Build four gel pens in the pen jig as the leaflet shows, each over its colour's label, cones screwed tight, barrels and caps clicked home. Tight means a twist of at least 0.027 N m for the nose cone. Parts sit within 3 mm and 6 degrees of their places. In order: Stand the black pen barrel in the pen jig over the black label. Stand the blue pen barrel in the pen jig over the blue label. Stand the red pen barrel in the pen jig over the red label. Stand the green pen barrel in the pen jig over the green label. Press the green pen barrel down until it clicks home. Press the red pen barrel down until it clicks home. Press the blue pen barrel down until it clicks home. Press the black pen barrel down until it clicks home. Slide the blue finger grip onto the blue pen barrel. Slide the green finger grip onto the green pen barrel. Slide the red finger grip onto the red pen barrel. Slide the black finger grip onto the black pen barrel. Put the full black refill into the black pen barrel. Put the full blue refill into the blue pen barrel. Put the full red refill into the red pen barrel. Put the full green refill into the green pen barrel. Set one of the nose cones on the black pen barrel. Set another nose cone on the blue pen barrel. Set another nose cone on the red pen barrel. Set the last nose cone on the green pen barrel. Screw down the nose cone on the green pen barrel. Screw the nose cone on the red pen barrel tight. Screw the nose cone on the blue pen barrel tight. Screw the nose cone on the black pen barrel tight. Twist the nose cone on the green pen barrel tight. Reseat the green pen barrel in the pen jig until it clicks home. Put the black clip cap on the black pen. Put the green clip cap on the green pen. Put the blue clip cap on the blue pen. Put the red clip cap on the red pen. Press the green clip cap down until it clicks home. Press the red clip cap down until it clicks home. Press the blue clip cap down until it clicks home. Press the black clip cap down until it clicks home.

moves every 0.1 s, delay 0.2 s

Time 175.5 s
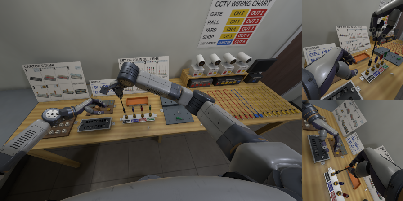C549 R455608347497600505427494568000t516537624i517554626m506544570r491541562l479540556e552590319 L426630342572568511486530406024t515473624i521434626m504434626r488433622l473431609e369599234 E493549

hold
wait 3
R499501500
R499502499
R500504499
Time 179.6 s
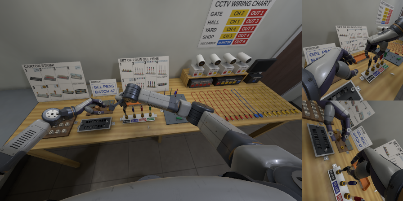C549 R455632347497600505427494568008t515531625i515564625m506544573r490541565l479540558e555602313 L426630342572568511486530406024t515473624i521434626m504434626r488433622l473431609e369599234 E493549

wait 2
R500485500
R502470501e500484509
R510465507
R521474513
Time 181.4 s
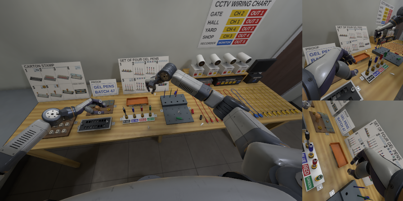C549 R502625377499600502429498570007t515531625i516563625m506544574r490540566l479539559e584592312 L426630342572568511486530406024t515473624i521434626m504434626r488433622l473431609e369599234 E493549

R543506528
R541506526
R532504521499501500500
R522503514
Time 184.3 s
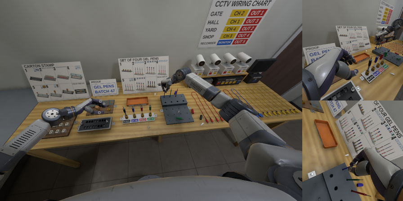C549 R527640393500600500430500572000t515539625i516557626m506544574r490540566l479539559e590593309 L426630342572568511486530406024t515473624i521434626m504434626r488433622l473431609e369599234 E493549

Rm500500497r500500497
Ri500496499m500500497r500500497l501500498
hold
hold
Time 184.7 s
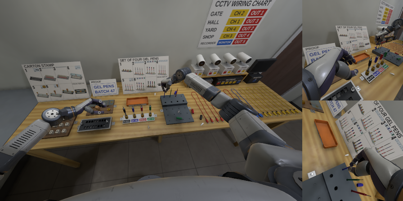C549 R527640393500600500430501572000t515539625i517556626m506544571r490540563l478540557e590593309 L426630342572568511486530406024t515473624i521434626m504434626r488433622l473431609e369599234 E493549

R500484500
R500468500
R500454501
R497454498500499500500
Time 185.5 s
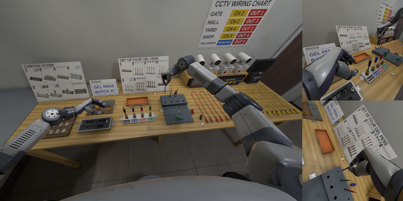C549 R524619391500600500430500571000t515540625i516556626m506544570r490540562l479540556e590585312 L426630342572568511486530406024t515473624i521434626m504434626r488433622l473431609e369599234 E493549

R453495476500499500500e483499508
R453495476
R453495476499499500500
R452495476499498500500
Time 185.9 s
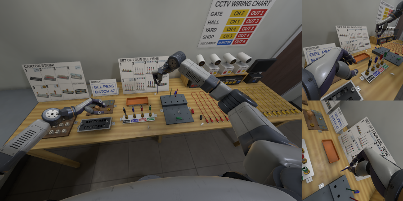C549 R506614383500600501429500571000t515540625i516556626m506544570r490540562l479540556e584585315 L426630342572568511486530406024t515473624i521434626m504434626r488433622l473431609e369599234 E493549

R453495475
R454495473500499500500
R459494469
R464493463500499500500
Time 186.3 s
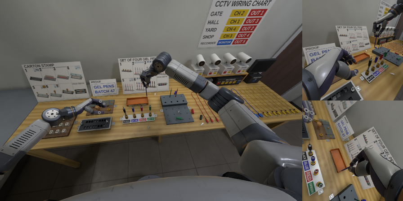C549 R489612374500600500428501569000t515540625i516556626m506544570r490540562l479540556e576586318 L426630342572568511486530406024t515473624i521434626m504434626r488433622l473431609e369599234 E493549

R473493459
R479493458e492500501
R487494466
R492496477
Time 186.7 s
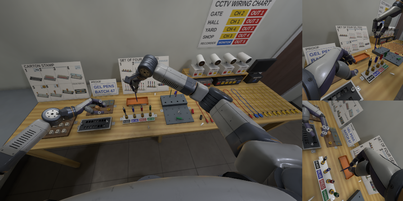C549 R474609359500600500427500569000t515540625i516556626m506544570r490540562l479540556e567587319 L426630342572568511486530406024t515473624i521434626m504434626r488433622l473431609e369599234 E493549

R496498488
hold
hold
hold
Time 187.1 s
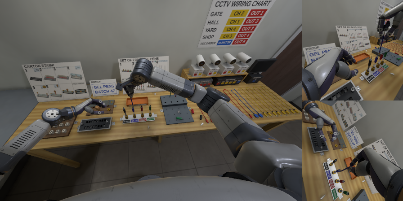C549 R470608349500600500427500569000t515540625i516556626m506544570r490540562l479540556e565587320 L426630342572568511486530406024t515473624i521434626m504434626r488433622l473431609e369599234 E493549

hold
hold
Rt500504499r500501499l500500499
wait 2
R500501500502500502500
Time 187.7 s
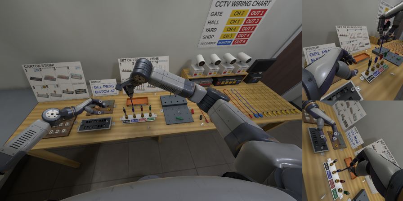C549 R470608349500600500427500569000t515539625i516556626m506544570r490541561l479540556e565587320 L426630342572568511486530406024t515473624i521434626m504434626r488433622l473431609e369599234 E493549

R500501499504500504500
R501502499504500505500
R501501499503500504500
R501501500
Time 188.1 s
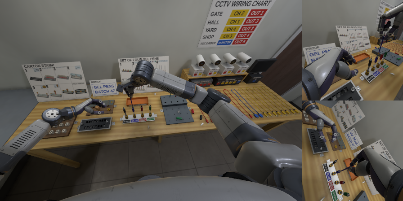C549 R470608349496600504427495568000t515539625i516556626m506544570r490541561l479540555e567589319 L426630342572568511486530406024t515473624i521434626m504434626r488433622l473431609e369599234 E493549

hold
hold
hold
hold
hold
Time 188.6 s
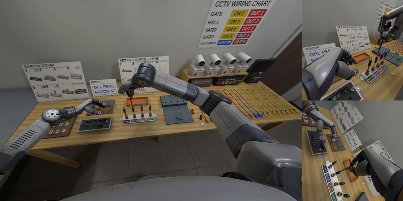C549 R470608349494600505427492568000t515539625i516556626m506544570r490541561l479540555e568589318 L426630342572568511486530406024t515473624i521434626m504434626r488433622l473431609e369599234 E493549

hold
R500501500499500500500
R501502500498500499500
R501503500
R500504501
R499505500
R500505500
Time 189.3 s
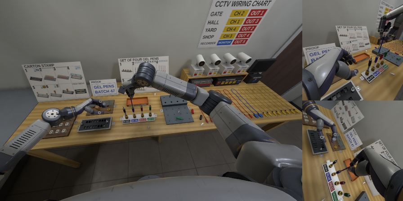C549 R470609349495600503427494568000t515539625i516556626m506544570r490541561l479540555e568589318 L426630342572568511486530406024t515473624i521434626m504434626r488433622l473431609e369599234 E493549

hold
hold
R500500500
hold
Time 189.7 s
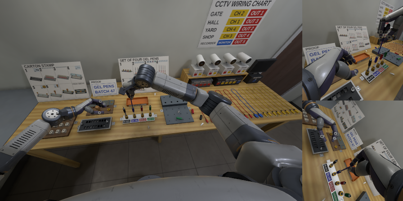C549 R470611349495600503427494568000t515539625i516556626m506544570r490541561l479540555e568590318 L426630342572568511486530406024t515473624i521434626m504434626r488433622l473431609e369599234 E493549

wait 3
R500512500
R500524500
R500532500
R500531500
R500531500
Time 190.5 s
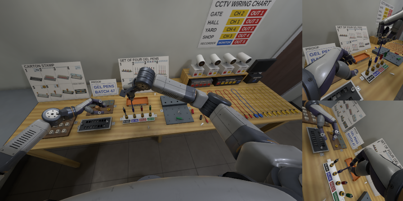C549 R470615349495600503427494568000t515539625i516556626m506544570r490541561l479540555e569593317 L426630342572568511486530406024t515473624i521434626m504434626r488433622l473431609e369599235 E493549

R500530500
R500524500
R500516500
R500509500
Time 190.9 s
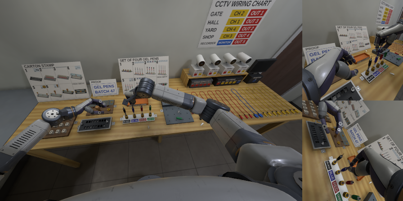C549 R470629349495600503427494568000t515539625i516556626m506544570r490541561l479540555e570600313 L426630342572568511486530406024t515473624i521434626m504434626r488433622l473431609e369599234 E493549

hold
hold
hold
Rt500502499i500498499
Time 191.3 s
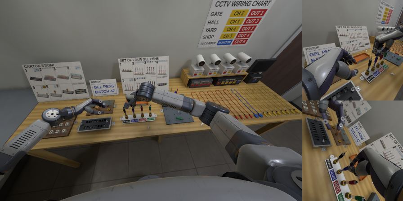C549 R470633349495600503427494568000t515539625i516556626m506544570r490541561l479540555e570601312 L426630342572568511486530406024t515473624i521434626m504434626r488433622l473431609e369599234 E493549

Rt501500500i500499500
Rt500498500i500502500
Rt500496500i500504500
Rt500491499i499508499m500500501r500500501l500500501
Rt500493500i499505500m500500502r500500502l500500502
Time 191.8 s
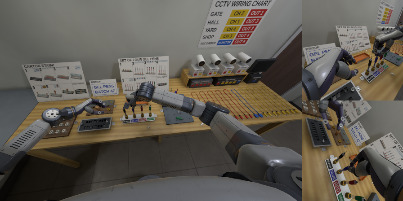C549 R470632349495600503427494568000t515537625i516558626m506544570r490541561l479540555e570601312 L426630342572568511486530406024t515473624i521434626m504434626r488433622l473431609e369599234 E493549

Rt500496500m500500502l501499502
Rm500500502r500500502l500500502
Rt500501500i500499500m500500502r500500502l500500502
Rm500500502r500500502
hold
Rm500500501r500499501
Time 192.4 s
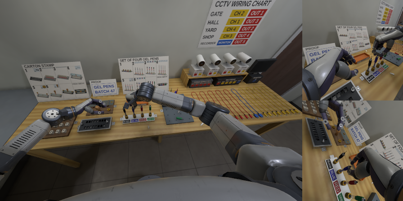C549 R470632349495600503427494568007t515531625i515562626m506544574r490541565l478539559e570601312 L426630342572568511486530406024t515473624i521434626m504434626r488433622l473431609e369599234 E493549

hold
R500497500
R500483500
R502468501e502483509
R513467508
R527475516
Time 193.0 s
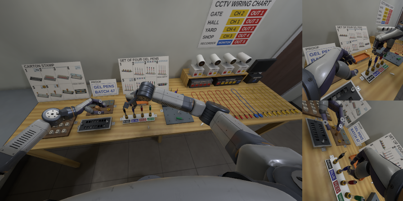C549 R470630349495600503427494568007t515531625i515562626m506544574r490540566l478539559e570600312 L426630342572568511486530406024t515473624i521434626m504434626r488433622l473431609e369599234 E493549

R541490523
R547499527499501499500
R550504529
R550504529499501499500
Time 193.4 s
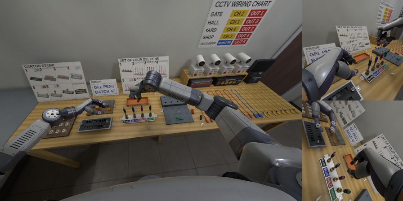C549 R480620354495600504427494568007t515531625i515562626m506544574r490540566l478539559e577594314 L426630342572568511486530406024t515473624i521434626m504434626r488433622l473431609e369599234 E493549

R550505529499501499500
R550504529
R550504529499501499500
R551504529
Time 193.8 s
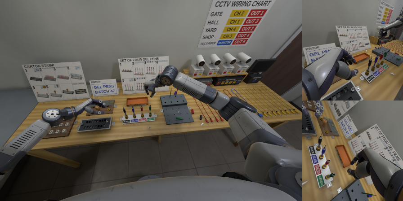C549 R503622367497600502428496570007t515531625i515562626m506544574r490540566l478539559e593591309 L426630342572568511486530406024t515473624i521434626m504434626r488433622l473431609e369599234 E493549

R551505529499501499500e519490493
R550504529500501499500
R550504529500501498500
R550504529
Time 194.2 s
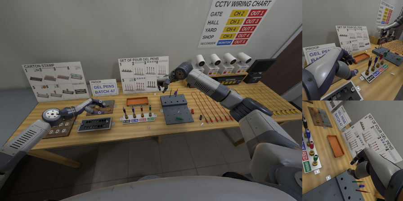C549 R521623378498600501429498570007t515531625i515562626m506544574r490540566l478539559e599588306 L426630342572568511486530406024t515473624i521434626m504434626r488433622l473431609e369599234 E493549

R549507529499501499500
R545510527
R535511520
R523509513
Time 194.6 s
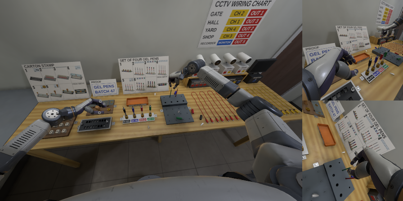C549 R544626391499600500430500571007t515531625i515562626m506544574r490540566l478539559e602586305 L426630342572568511486530406024t515473624i521434626m504434626r488433622l473431609e369599234 E493549

R511505506
hold
R500500500
hold
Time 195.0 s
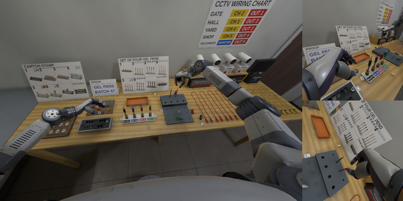C549 R552629395499600500430500571007t515531625i515562626m506544574r490540566l478539559e602586305 L426630342572568511486530406024t515473624i521434626m504434626r488433622l473431609e369599234 E493549

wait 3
R499509499501500499500
R499518498502500499500
R500524498502500499500
R500521500
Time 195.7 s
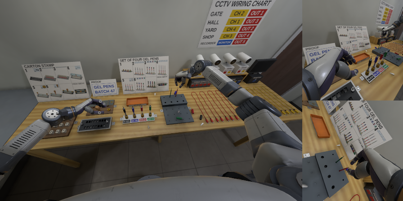C549 R552630396500600500430500571007t515531625i515562626m506544574r490540566l478539559e602586305 L426630342572568511486530406024t515473624i521434626m504434626r488433622l473431609e369599234 E493549

R500517501
R500513500
R500507500
hold
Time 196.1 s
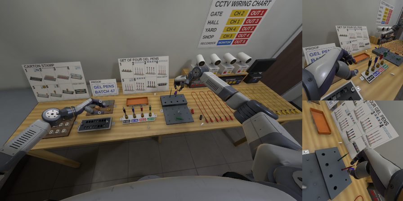C549 R552639395501600502430499571007t515531625i515562626m506544574r490540566l478539559e601591303 L426630342572568511486530406024t515473624i521434626m504434626r488433622l473431609e369599234 E493549

hold
hold
hold
Rt500506500i501494500
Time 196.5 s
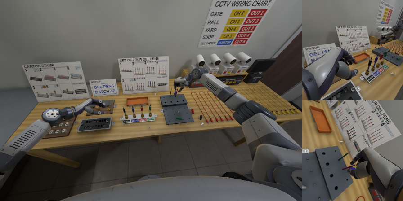C549 R552640395501600502430499571007t515531625i515562626m506544574r490540566l478539559e601591303 L426630342572568511486530406024t515473624i521434626m504434626r488433622l473431609e369599234 E493549

hold
Rt500506500i501493500
Rt500505500i501494500
Rt500505500i501494500
Rt500503499
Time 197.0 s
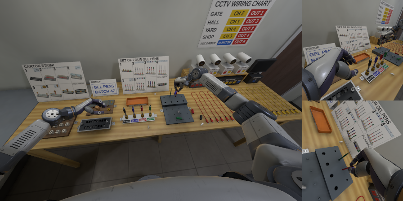C549 R552640395501600502430499571000t515538625i516556626m506544574r490540566l478539559e601591303 L426630342572568511486530406024t515473624i521434626m504434626r488433622l473431609e369599234 E493549

Rt500504498i500495498m500500498r500500498l501500499
Ri500496498m500500497l501500498
Rt501504498m500500497r500500497l500500498
Rm500500497r500501498l500501498
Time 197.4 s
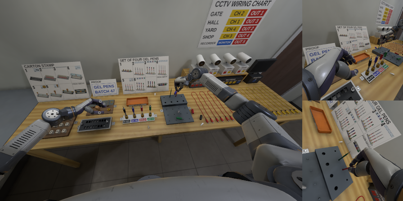C549 R552640395501600502430499571000t515538625i516554626m506544573r490540565l479539559e601591303 L426630342572568511486530406024t515473624i521434626m504434626r488433622l473431609e369599234 E493549

hold
hold
R499484499
R496467497e508484502
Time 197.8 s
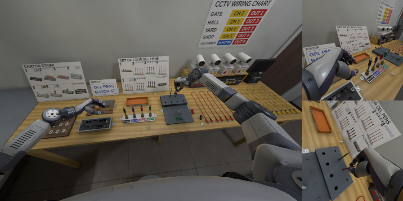C549 R552640395501600502430499571000t515538624i516554625m506544570r490541562l479540556e601591303 L426630342572568511486530406024t515473624i521434626m504434626r488433622l473431609e369599234 E493549

R484460489
R471465480
R461470474499499500500
R459473474
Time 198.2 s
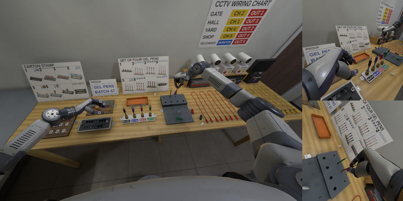C549 R546627391501600502430499571000t515538624i516554625m506544569r490541562l479540556e604585304 L426630342572568511486530406024t515473624i521434626m504434626r488433622l473431609e369599235 E493549

R456478472499499500500
R455482470
R453487469499499501500
R453492469499498501500
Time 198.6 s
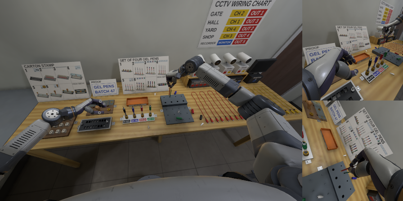C549 R528617380501600502429500571000t515538624i516554625m506544569r490541562l479540556e602584305 L426630342572568511486530406024t515473624i521434626m504434626r488433622l473431609e369599234 E493549

R451495468
R452495469499499500500
R452493469499499500500e476499514
R453491469
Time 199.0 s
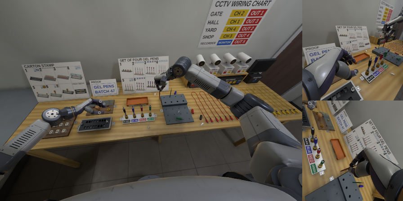C549 R509614367500600501428500570000t515538624i516554625m506544569r490541562l479540556e595586309 L426630342572568511486530406024t515473624i521434626m504434626r488433622l473431609e369599234 E493549

R454488470500499500500
R457488472
R466489478
R477492485499499500500
